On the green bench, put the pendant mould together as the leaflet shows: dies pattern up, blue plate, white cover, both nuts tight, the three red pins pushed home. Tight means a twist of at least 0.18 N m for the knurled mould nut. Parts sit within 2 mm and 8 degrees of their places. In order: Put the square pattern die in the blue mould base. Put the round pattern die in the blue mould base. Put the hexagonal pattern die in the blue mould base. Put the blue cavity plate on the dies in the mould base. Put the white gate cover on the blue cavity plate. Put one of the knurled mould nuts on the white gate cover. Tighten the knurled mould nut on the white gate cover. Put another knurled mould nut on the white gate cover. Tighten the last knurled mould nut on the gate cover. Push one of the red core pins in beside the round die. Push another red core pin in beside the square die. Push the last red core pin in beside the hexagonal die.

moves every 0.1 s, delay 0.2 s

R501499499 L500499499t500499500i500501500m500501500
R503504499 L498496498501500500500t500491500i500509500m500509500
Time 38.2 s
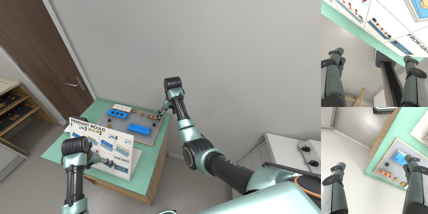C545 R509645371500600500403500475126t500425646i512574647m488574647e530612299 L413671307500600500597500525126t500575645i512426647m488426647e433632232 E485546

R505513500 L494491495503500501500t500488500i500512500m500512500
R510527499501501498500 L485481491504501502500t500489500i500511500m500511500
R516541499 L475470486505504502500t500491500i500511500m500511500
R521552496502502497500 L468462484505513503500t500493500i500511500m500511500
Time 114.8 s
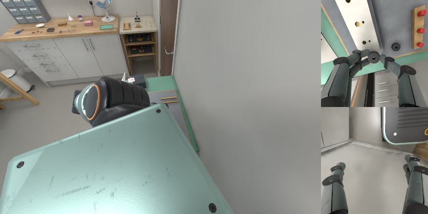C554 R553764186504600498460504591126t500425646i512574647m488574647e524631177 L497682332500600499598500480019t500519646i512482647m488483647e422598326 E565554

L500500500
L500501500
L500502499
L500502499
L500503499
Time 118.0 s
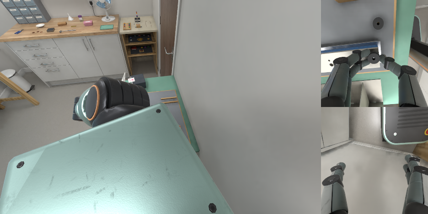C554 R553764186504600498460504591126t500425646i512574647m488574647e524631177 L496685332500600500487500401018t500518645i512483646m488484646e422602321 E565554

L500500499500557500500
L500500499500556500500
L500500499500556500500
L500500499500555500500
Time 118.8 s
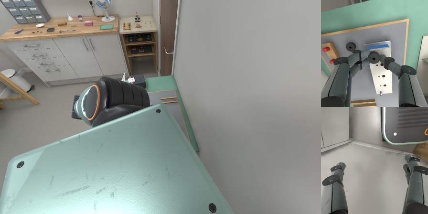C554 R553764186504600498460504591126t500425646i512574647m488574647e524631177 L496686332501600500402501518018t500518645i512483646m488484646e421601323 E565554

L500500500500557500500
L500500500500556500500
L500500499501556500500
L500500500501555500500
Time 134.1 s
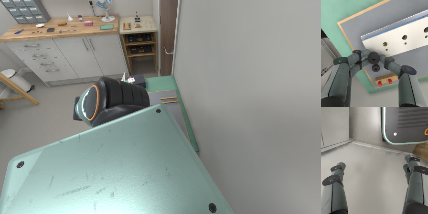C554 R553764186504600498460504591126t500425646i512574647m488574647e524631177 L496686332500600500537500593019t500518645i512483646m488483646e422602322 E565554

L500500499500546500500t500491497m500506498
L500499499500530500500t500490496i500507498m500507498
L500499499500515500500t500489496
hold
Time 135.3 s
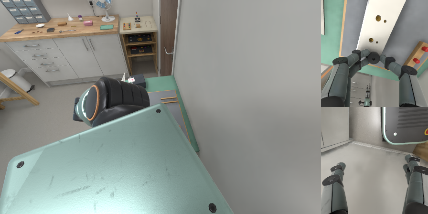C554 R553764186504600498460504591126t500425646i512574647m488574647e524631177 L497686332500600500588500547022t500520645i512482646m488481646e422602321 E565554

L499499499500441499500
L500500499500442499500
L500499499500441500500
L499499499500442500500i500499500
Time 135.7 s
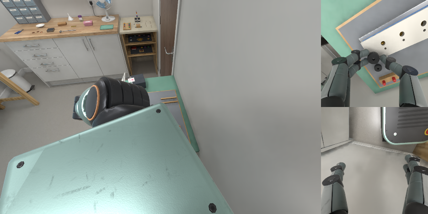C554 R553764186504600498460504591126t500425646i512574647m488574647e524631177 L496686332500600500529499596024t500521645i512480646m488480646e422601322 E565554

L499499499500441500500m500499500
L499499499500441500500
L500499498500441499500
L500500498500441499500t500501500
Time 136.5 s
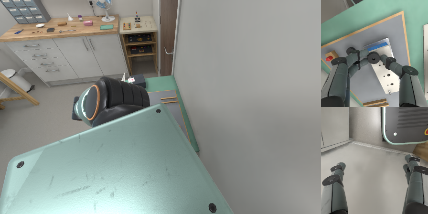C554 R553764186504600498460504591126t500425646i512574647m488574647e524631177 L496686332500600500402500518025t500522645i512479646m488479646e422602322 E565554

L501499498500442499500
L500499499500441499500
L500499499500442500500
L500499499500441500500
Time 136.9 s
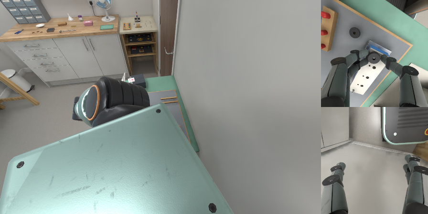C554 R553764186504600498460504591126t500425646i512574647m488574647e524631177 L496686332500600500422500437026t500522645i512479646m488479646e422602321 E565554

L501500499500442500500
L501500499500441500500
L501499500500440500500
L500499500500441500500
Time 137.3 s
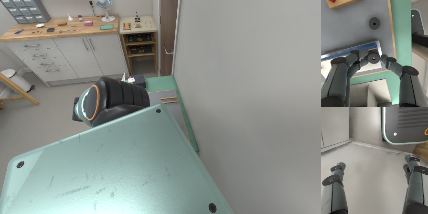C554 R553764186504600498460504591126t500425646i512574647m488574647e524631177 L496686331500600500493500400026t500522645i512479646m488479646e422602321 E565554

L500499500500442499500
L500499500500442499500
L500499500500443500500
L500499500500456500500
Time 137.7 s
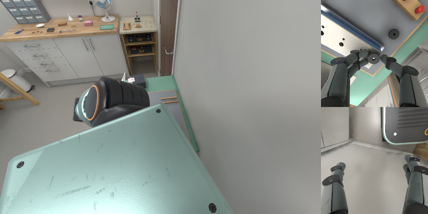C554 R553764186504600498460504591126t500425646i512574647m488574647e524631177 L497686332500600500571500429026t500522645i512479646m488479646e422602321 E565554

L500500500500472500500
L500499500500486500500
hold
L500499499
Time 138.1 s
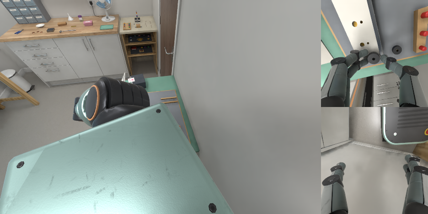C554 R553764186504600498460504591126t500425646i512574647m488574647e524631177 L497686332500600500599500485026t500522645i512479646m488479646e422602321 E565554

L500500499500500500500
Lt500497500i500504500m500504500
Lt500497499i500502499m500502499
L500499499500502500500t500488496i500509497m500509497
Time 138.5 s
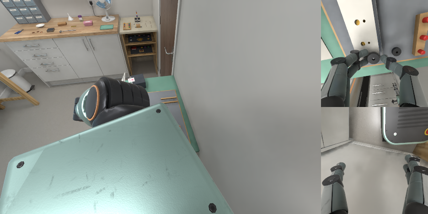C554 R553764186504600498460504591126t500425646i512574647m488574647e524631177 L497686332500600500600500490026t500522645i512479646m488479646e422602321 E565554

L500499499500509500500t500483493i500513495m500514495
L500499499500518500500t500490497i500507498m500509498
L499499498500535500500t500489496i500508498m500509497
L499499498500550500500m500510497
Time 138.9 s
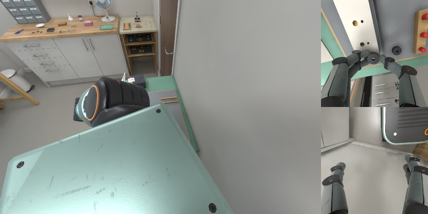C554 R553764186504600498460504591126t500425646i512574647m488574647e524631177 L497686332500600500598500482018t500518644i512483645m488482646e422602321 E565554

L499499498500558500500t500488496i500509498
L499499498500560500500t500486495i500510497m500511497
L499499498500560500500t500485494i500511496m500512496
L499499499500560500500t500484494i500512496m500513496
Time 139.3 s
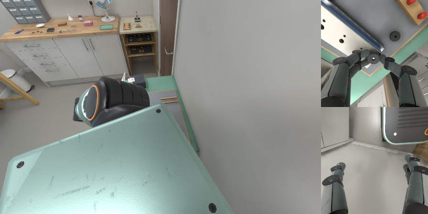C554 R553764186504600498460504591126t500425646i512574647m488574647e524631177 L497686332500600500563500422018t500518644i512483646m488482646e422602321 E565554

L499499499500560500500t500485494
L499500499500560500500t500486495i500511497m500512496
L499500499500560500500t500487495i500510497m500511496
L499499499500560500500t500488496i500509497m500510497
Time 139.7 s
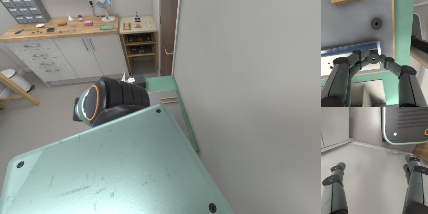C554 R553764186504600498460504591126t500425646i512574647m488574647e524631177 L496686331500600500481500402018t500518645i512483646m488483646e422602321 E565554

L499499500500560500500t500489496i500508497m500509497
L499500500500559500500t500490496
L499500500500559500500i500507497m500508497
L499500500500559500500t500491497i500507498
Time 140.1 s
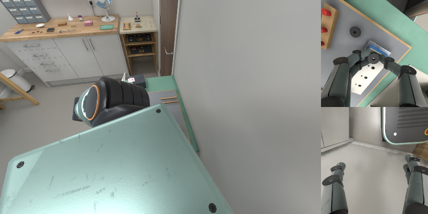C554 R553764186504600498460504591126t500425646i512574647m488574647e524631177 L496686331500600500413500451018t500518645i512483646m488482646e422602321 E565554

L500500500500561500500
L500500500500561500500
L500500500500559500500
L500500500500560500500
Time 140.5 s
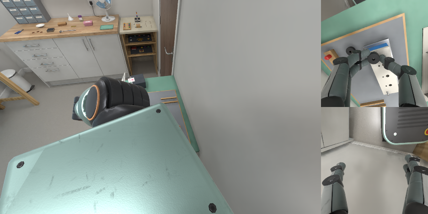C554 R553764186504600498460504591126t500425646i512574647m488574647e524631177 L496686332500600500406500534018t500518645i512483646m488482646e422602322 E565554

L500500500500560500500
L501500500500559500500
L501500499500559500500
L501500499500560500500
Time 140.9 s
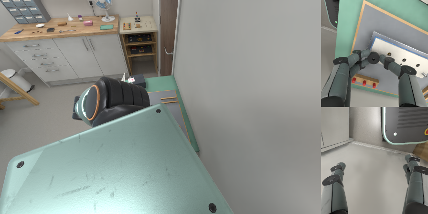C554 R553764186504600498460504591126t500425646i512574647m488574647e524631177 L496686332500600500464500593018t500518645i512483646m488482646e422601322 E565554

L501500499500561500500
L501500499500559500500i500506498m500507498
L501500499500560500500
L500500499500557500500
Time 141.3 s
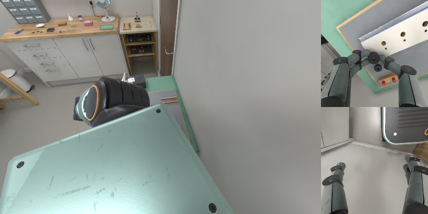C554 R553764186504600498460504591126t500425646i512574647m488574647e524631177 L496686332500600500548500588018t500518645i512483646m488483646e422602322 E565554

L500500499500546500500
L500500499500530500500
L500500499500515500500
hold
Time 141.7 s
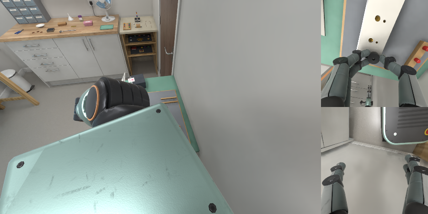C554 R553764186504600498460504591126t500425646i512574647m488574647e524631177 L497686332500600500594500535019t500518645i512483646m488482646e422603321 E565554

hold
L500499499500498500500t500493498i500505499m500505499
L500499499500495500500t500498499i500502499m500502499
L499499499500485499500t500501500i500499500m500499500
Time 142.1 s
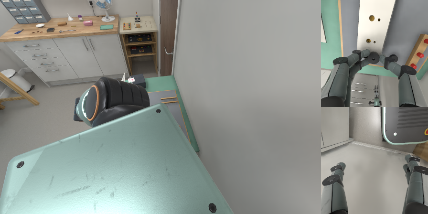C554 R553764186504600498460504591126t500425646i512574647m488574647e524631177 L497686332500600500596500527019t500518645i512483646m488482646e422603321 E565554

L499499499500472499500t500502500i500498500m500498500
L499499499500459500500t500502500
L499499499500450500500
L499499500500445500500i500499500
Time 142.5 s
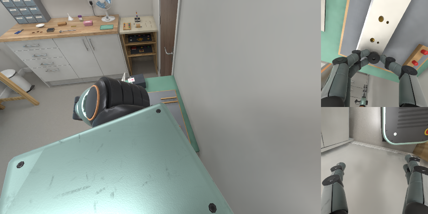C554 R553764186504600498460504591126t500425646i512574647m488574647e524631177 L497686332501600500585500553022t500520645i512482646m488481646e422602322 E565554

L499499500500444500500
L499499499500444500500
L499499499500443500500i500499500m500499500
L500499499500444500500t500501500
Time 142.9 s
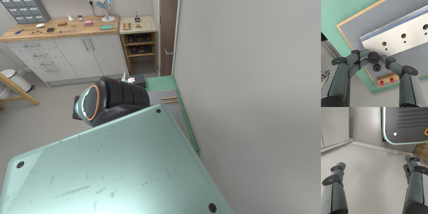C554 R553764186504600498460504591126t500425646i512574647m488574647e524631177 L496686332501600500522500598024t500521645i512480646m488480646e422601322 E565554

L500499499500444500500
L500500499500445500500i500499500
L499500498500444500500
L499499498500444500500
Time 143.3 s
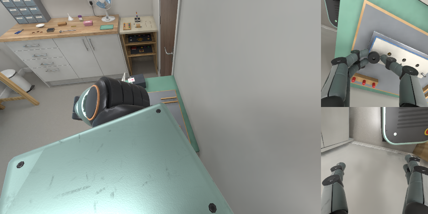C554 R553764186504600498460504591126t500425646i512574647m488574647e524631177 L496686332500600500445500583026t500522645i512480646m488479647e422601322 E565554

L500499498500444499500
L500499499500443499500
L500499499499444500500
L500499499499445500500
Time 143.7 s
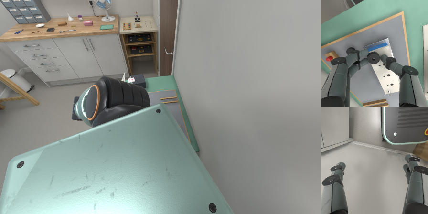C554 R553764186504600498460504591126t500425646i512574647m488574647e524631177 L496686332501600501401500517026t500522645i512479646m488479647e421601321 E565554

L501499499500444500500
L501500498500444500500
L501499498500444500500
L501499499500445500500
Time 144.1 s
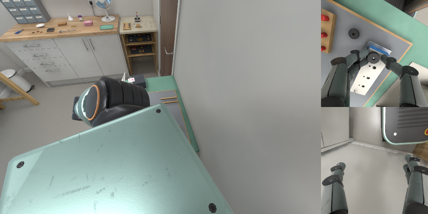C554 R553764186504600498460504591126t500425646i512574647m488574647e524631177 L496686331500600500419500441026t500522645i512479646m488479647e421602321 E565554

L501499500500443500500
L500500500500443500500
L500500500500444500500
L500499500500445500500
